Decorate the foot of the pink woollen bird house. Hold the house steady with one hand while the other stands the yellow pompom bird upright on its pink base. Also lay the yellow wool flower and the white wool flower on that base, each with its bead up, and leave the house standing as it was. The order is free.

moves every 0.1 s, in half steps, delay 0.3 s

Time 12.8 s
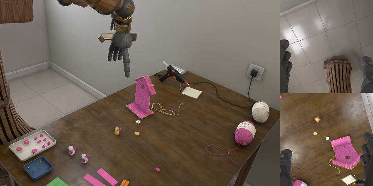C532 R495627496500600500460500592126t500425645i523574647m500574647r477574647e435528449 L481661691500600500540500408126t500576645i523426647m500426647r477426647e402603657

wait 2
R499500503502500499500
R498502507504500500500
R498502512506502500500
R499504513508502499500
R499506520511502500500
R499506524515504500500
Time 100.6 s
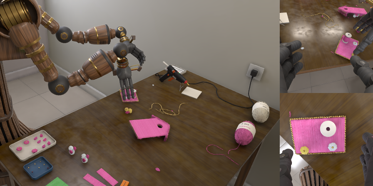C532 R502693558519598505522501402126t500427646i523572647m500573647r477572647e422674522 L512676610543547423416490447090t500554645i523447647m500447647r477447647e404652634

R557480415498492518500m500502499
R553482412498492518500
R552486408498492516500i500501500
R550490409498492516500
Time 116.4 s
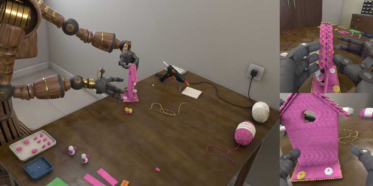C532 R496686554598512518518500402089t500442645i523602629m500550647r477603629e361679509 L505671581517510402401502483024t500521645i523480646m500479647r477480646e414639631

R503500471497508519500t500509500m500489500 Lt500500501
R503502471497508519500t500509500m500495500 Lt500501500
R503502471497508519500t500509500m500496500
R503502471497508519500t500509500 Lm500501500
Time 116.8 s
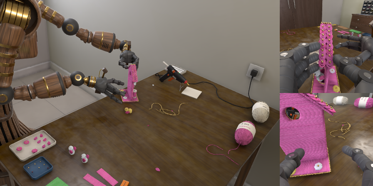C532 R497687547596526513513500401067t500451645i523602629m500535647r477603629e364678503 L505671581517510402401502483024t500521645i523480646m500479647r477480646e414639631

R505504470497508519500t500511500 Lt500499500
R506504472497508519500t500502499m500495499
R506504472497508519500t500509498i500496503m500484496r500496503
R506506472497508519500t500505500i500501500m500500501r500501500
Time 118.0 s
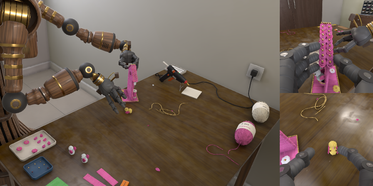C532 R500692529577563496497496400042t500469645i523602629m500529647r477603629e385675485 L505671581517510402401502483025t500521645i523480646m500479647r477480646e414639631

R503506490498504507500
R502504493500502506500
hold
hold
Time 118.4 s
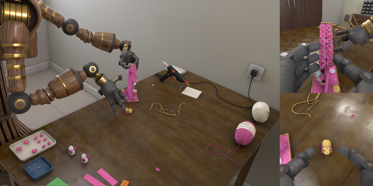C532 R501694526572569492494494400043t500469645i523602629m500529647r477603629e390674483 L505671581517510402401502483025t500521645i523480646m500479647r477480646e414639631

hold
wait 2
R509508501t500502500i500500501m500497500
R516518502t500503499i500499502m500496499r500498502
R518524502t500502500i500499501m500497500r500499500
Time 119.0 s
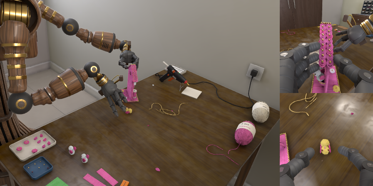C532 R501694526570571492494494400043t500469645i523602629m500529647r477603629e392674483 L505671581517510402401502483025t500521645i523480646m500479647r477480646e414639631

R513524501t500503499i500497502m500497499r500498501
R508522499t500501500i500501499m500501500r500502498
R504518499r500502498
R500514500i500504496r500502498
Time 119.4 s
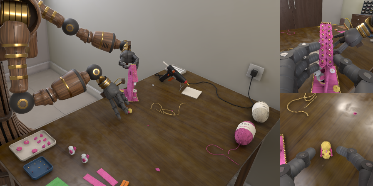C532 R504698526570571491494494400038t500471645i523601631m500526646r477600631e393675485 L505671581517510402401502483025t500521645i523480646m500479647r477480646e414639631

R500510500i500504496r500504496
R500506500r500504496
Ri500502498r500504496
hold
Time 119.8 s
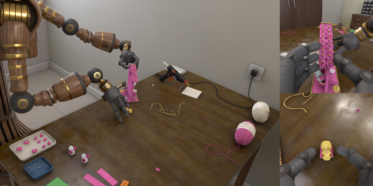C532 R505702526570571492494494400037t500471645i523600632m500527646r477598634e392675486 L505671581517510402401502483025t500521645i523480646m500479647r477480646e414639631

hold
Rt500504500i500504496m500496500r500505495
hold
Rt500504500
Rt500504500m500496500
Rt500504500m500496500
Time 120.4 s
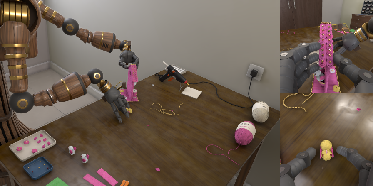C532 R505703526570571492494494400037t500472645i523598633m500526646r477597634e392676487 L505671581517510402401502483025t500521645i523480646m500479647r477480646e414639631

Rt500504500
Rt500504500m500496500
Rt500504500m500496500
Rt500504500
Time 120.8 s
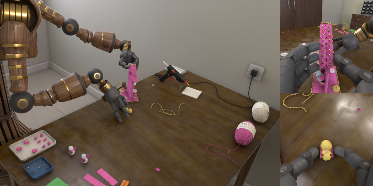C532 R505703526570571492494494400025t500478644i523598633m500520646r477598633e392676487 L505671581517510402401502483025t500521645i523480646m500479647r477480646e414639631

Rt500501500i500504497r500504496
Ri500502498m500498499r500503498
Rt500502500i500501499m500496499r500502498
Rr500501499
Rt500502499i500496503
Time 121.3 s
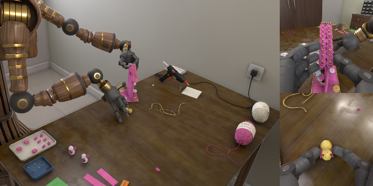C532 R505703526570571492494494400021t500480645i523599632m500519647r477598633e392676487 L505671581517510402401502483025t500521645i523480646m500479647r477480646e414639631

Rt500502499r500497503
R500494500
R500486500
R496478500497498499500i500499501r500500499
R490474497496492500500
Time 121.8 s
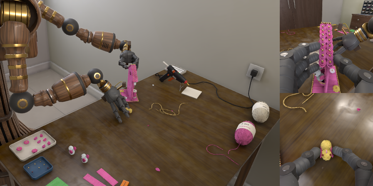C532 R505703526570571492494494400020t500480645i523597634m500518646r477599633e392676487 L505671581517510402401502483025t500521645i523480646m500479647r477480646e414639631

R487476494494484500500r500500499
R483484494490474502500r500499501
R481488495487468501500
R478488494487468501500
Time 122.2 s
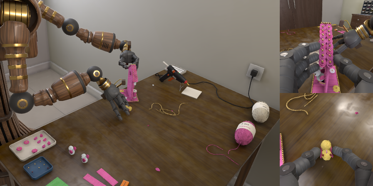C532 R504699526571570492496493400019t500480645i523596635m500518646r477596634e392675484 L505671582517510402401502483025t500521645i523480646m500479647r477480646e414639631

R478490494487468501500
R478490494487468501500
R478490494487468501500
R478490494487468501500
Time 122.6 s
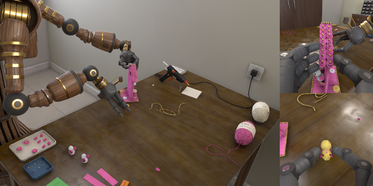C532 R500696524571571501518484403019t500480645i523595635m500518646r477595635e392668471 L505671581517510402401502483025t500521645i523480646m500479647r477480646e414639631

R476490494488468503500
R476490494488468503500
R483492494475458497500
R492496497452440489500
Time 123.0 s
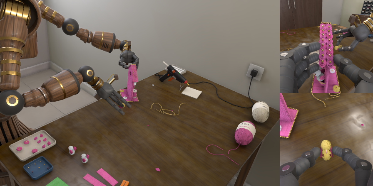C532 R495694523569571511540475412019t500480645i523595635m500518646r477595635e394655456 L505671581517510402401502483025t500521645i523480646m500479647r477480646e414639631

R498498501438428484500
R500500500434424481500
R500500500432424480500
R500500500432424480500
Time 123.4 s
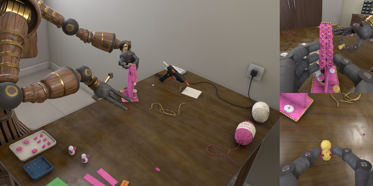C532 R492692523566573518565457438019t500480645i523595635m500517646r477595635e400641446 L505671581517510402401502483025t500521645i523480646m500479647r477480646e414639631

R500498500432424480500
R500498500432424480500
R498500501432424480500
R500500500432424482500
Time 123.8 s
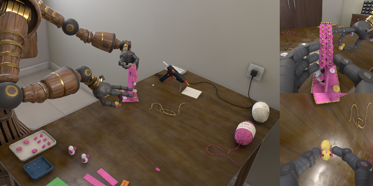C532 R492692523566573519573432509019t500480645i523595635m500517646r477595635e400641446 L505671581517510402401502483025t500521645i523480646m500479647r477480646e414639631

R500498500432424482500
R500498500432424480500
R500500500447440485500
R499500498474472493500
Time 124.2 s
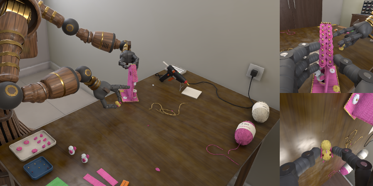C532 R492692523566573519538446575019t500480645i523595635m500517646r477595635e400641446 L505671581517510402401502483025t500521645i523480646m500479647r477480646e414639631

hold
R498498501499500498500
hold
R500500500500500500500
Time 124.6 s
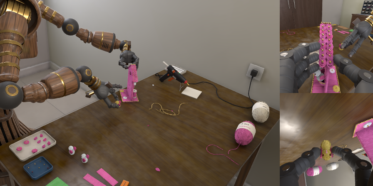C532 R492692523565573519498477597019t500480645i523595635m500517646r477595635e400640446 L505671581517510402401502483025t500521645i523480646m500479647r477480646e414639631

R500500500
hold
hold
R499498520497496499500
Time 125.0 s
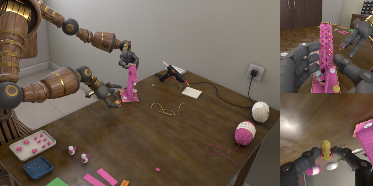C532 R492692523566573518497478598019t500480645i523595635m500517646r477595635e400641446 L505671581517510402401502483025t500521645i523480646m500479647r477480646e414639631

R498498539494492500500
R499496556491488499500
R500496565490486497500
R498496572488486498500
R497496574487484501500
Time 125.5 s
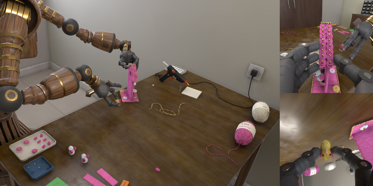C532 R492692527565573519495480598019t500480645i523595635m500517646r477595635e396650452 L505671581517510402401502483025t500521645i523480646m500479647r477480646e414639631

R498496576489484500500
R501498573490484497500
R503500568491486499500
R508504559491488499500
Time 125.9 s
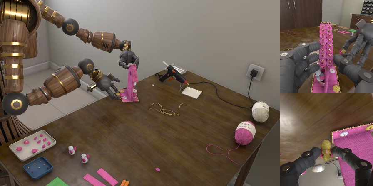C532 R491692540564574519485487598019t500480645i523595635m500517646r477595635e390673479 L505671581517510402401502483025t500521645i523480646m500479647r477480646e414639631

R511508549491490499500
R515510537
R517510526
R515512516500498500500
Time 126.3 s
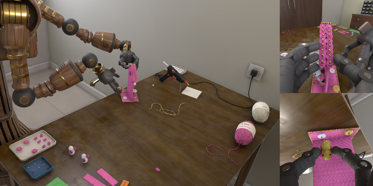C532 R492692557562576521473495596019t500480645i523595635m500517646r477595635e387681507 L505671581517510402401502483025t500521645i523480646m500479647r477480646e414639631

R512508508
hold
hold
hold
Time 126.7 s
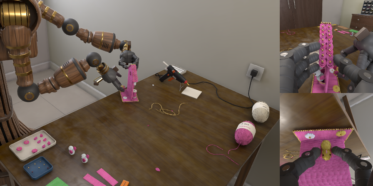C532 R496694563561576521470498595019t500480645i523595635m500517646r477595635e388682517 L505671581517510402401502483025t500521645i523480646m500479647r477480646e414639631

R506508500500502500500
R513516501500504500500
R514516503
R510514503
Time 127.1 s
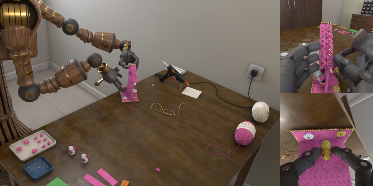C532 R497695563561576521470498595019t500480645i523595635m500517646r477595635e388682518 L505671581517510402401502483025t500521645i523480646m500479647r477480646e414639631

R503512501
R500508500
R499504498
hold
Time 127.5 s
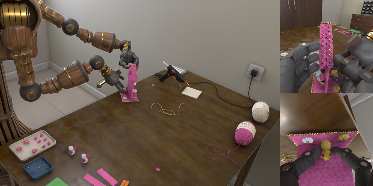C532 R499699564562576520472498596019t500480645i523595635m500517646r477595635e390682518 L505671582517510402401502483025t500521645i523480646m500479647r477480646e414639631

R500500500
hold
hold
hold
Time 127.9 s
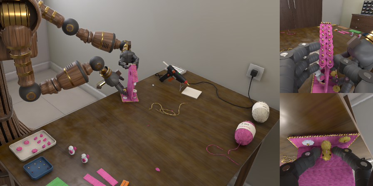C532 R499700564562576520472498596019t500480645i523595635m500517646r477595635e389682518 L505671581517510402401502483025t500521645i523480646m500479647r477480646e414639631

hold
R500502500
hold
hold
hold
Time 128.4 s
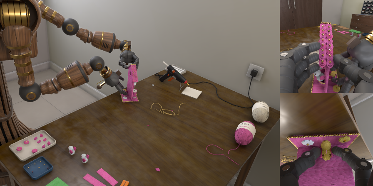C532 R499700564562576520472498596019t500480645i523595635m500517646r477595635e389682518 L505671581517510402401502483025t500521645i523480646m500479647r477480646e414639631

hold
Rm500498500
Rt500501500m500499500
Rt500499500m500501500
Rt500497500m500502500
Rt500496500m500504500
Rt500495500m500505500
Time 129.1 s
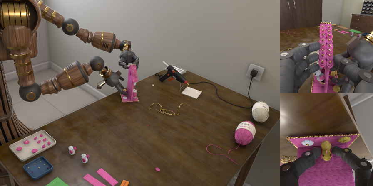C532 R499700564562576520472498596019t500481645i523595635m500518647r477595635e389682518 L505671581517510402401502483025t500521645i523480646m500479647r477480646e414639631

Rt500488500i500503497m500512500r500504497
Rt500481500i500505496m500519500r500505496
Rt500475500i500506495m500525500r500506495
Rt500473500m500527500
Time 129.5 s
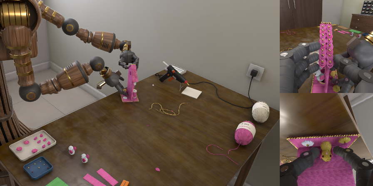C532 R499700564562576520472498596026t500477645i523595635m500521647r477595635e389682518 L505671581517510402401502483025t500521645i523480646m500479647r477480646e414639631

Rt500470500i500503498m500528500
Rt500470500m500528500r500502498
Rt500478499i500501499m500519499
hold
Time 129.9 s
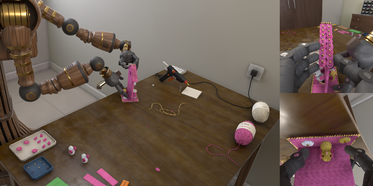C532 R499700564562576520472498596073t500455645i523601631m500546647r477601631e389682518 L505671581517510402401502483025t500521645i523480646m500479647r477480646e414639631

Rt500495499
Ri500503497
Ri500503497m500501500
hold
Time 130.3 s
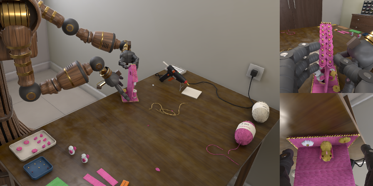C532 R499700564562576520472498596126t500426645i523601631m500573647r477602629e389682518 L505671581517510402401502483025t500521645i523480646m500479647r477480646e414639631

hold
R498496501
R498492501
R500490500
R500492500500502500500
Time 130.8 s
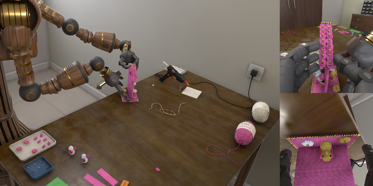C532 R499700564562576520472498596126t500424645i523600631m500574647r477602629e389682518 L505671581517510402401502483025t500521645i523480646m500479647r477480646e414639631

R499494498
R497496499499504503500
R498498501498504505500
R498498501498504505500
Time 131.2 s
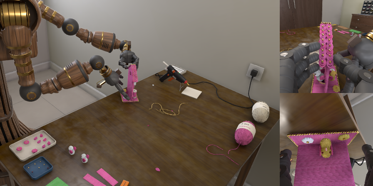C532 R499698564562576520472498596126t500424645i523600631m500574647r477602629e390682519 L505671581517510402401502483025t500521645i523480646m500479647r477480646e414639631

R498498501498504505500
R497498499497504503500
R499498498499504503500
R498498501500504504500
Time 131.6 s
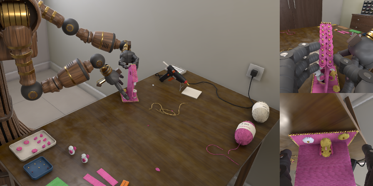C532 R499698564560578517475498597126t500424645i523600631m500574647r477602629e390682521 L505671581517510402401502483025t500521645i523480646m500479647r477480646e414639631

R498498501500504504500
R498498501498506505500
R497498499
R498498501499504503500
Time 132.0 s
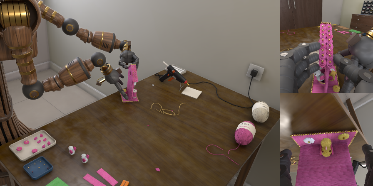C532 R499698564558580514478498598126t500424645i523600631m500574647r477602629e391682523 L505671581517510402401502483025t500521645i523480646m500479647r477480646e414639631

R497498499498504505500
R499498498498504505500
R500496500499504503500
R498498501499504503500
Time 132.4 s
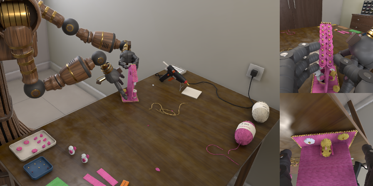C532 R498698564556582511482499598126t500424645i523600631m500574647r477602629e392682525 L505671581517510402401502483025t500521645i523480646m500479647r477480646e414639631

hold
hold
hold
R506506500500502500500
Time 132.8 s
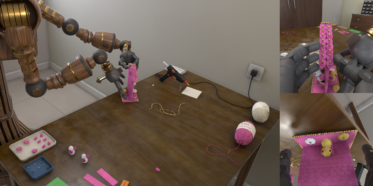C532 R498697563554584509484500599126t500424645i523600631m500574647r477602629e393682527 L505671581517510402401502483025t500521645i523480646m500479647r477480646e414639631

R515512500500504500500 Lm500501500
R518514502500504500500 Lt500502500i500498500m500498500r500498500
R515516500500504500500 Li500499500r500499500
R509516501
R504512500 Li500499500r500499500
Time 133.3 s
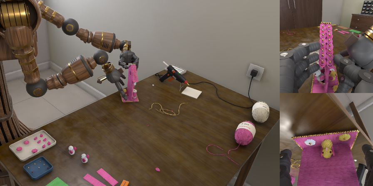C532 R499699563554584508486500599126t500424645i523600631m500574647r477602629e395681527 L505671581517510402401502483025t500521645i523480646m500479647r477480646e414639631

R504510500 Lt500501500
R503508501
R500504500 Lm500501499
hold
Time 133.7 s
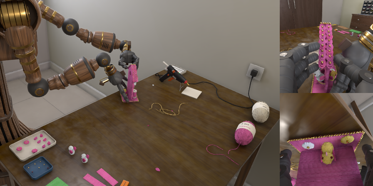C532 R502702564554584507488500599126t500424645i523600631m500574647r477602629e396681528 L505671581517510402401502483028t500523645i523479646m500477647r477479646e414639631

hold
R500498500
Lt500502499i500498500m500498500r500498500
hold
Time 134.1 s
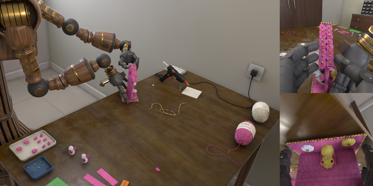C532 R502703564554584507488500599126t500424645i523601631m500574647r477602629e396681527 L505671581517510402401502483028t500524645i523479646m500478647r477479646e414639631

Lt500501500
hold
hold
hold
Lt500502500i500498500m500498500r500498500
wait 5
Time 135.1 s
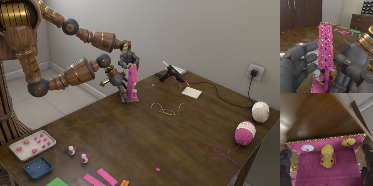C532 R502703564554584507488500599126t500424645i523601631m500574647r477602629e396681527 L505671581517510402401502483034t500527645i523475646m500475646r477475646e414639631

Lt500509500i500491500m500492500r500491500
Lt500517500i500483500m500483500r500483500
Lt500521500i500479500m500479500r500479500
hold
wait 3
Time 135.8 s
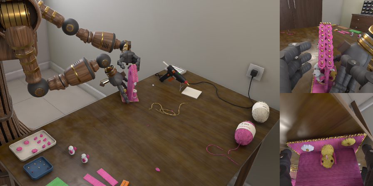C532 R502703564554584507488500599126t500424645i523601631m500574647r477602629e396681527 L505671581517510402401502483061t500540645i523461647m500461647r477461647e414639631

hold
Lt500501500
hold
L498500505
L495500515
L493500526
L492498533
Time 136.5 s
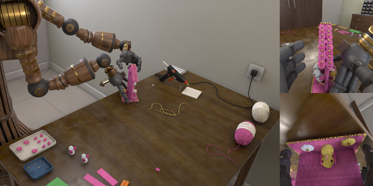C532 R502703564554584507488500599126t500424645i523601631m500574647r477602629e396681527 L505671581517510402401502483079t500549645i523453646m500453646r477453646e414639631

L491498542
L488500552
L485498560
L482500563
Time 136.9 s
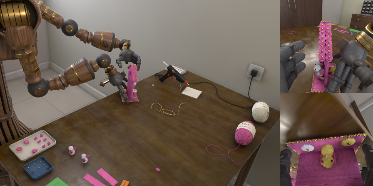C532 R502703564554584507488500599126t500424645i523601631m500574647r477602629e396681527 L504671587517510402401502483079t500549645i523453646m500453646r477453646e412641633

L484500558
L488500546
L492498529
hold
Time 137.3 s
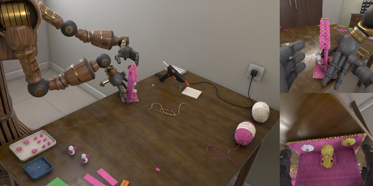C532 R502703564554584507488500599126t500424645i523601631m500574647r477602629e396681527 L501671599517510402401502483079t500549645i523453646m500453646r477453646e410644639

hold
hold
hold
R499500498
